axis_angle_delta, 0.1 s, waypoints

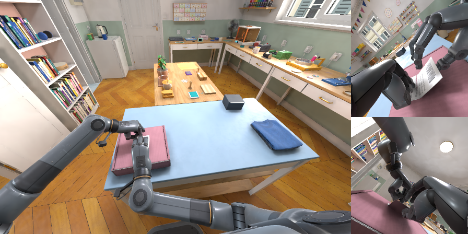R 462 104 112, 84 4 -54, 54 -1 84, 24, tips 17 23 124, 25 64 124, 6 64 124, -14 65 121. L 535 113 80, 7 -27 -96, -27 92 -28, 0, tips 24 -44 81, 23 -47 124, 6 -44 75, -13 -40 67. Base. Head -9 43. Camera 131 -13 580, 72 -11 -68, -15 -99 0

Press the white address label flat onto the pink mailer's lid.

right position: -0.2 0.0 0.0; rotation: -0.02 1.00 -0.07 0.1; gripper: 4.7; thumb: 0.1 -1.3 0.0; index: 0.1 1.0 0.0; middle: 0.0 1.0 0.0; ring: -0.1 0.9 0.0
left position: 0.0 0.1 -0.4; rotation: 0.95 0.31 -0.09 0.3; thumb: 0.1 0.0 0.1; index: 0.0 0.1 0.0; middle: 0.0 0.0 0.0; ring: 0.0 -0.1 0.1
base: 0.0 0.0 0.0
head: -0.9 0.0
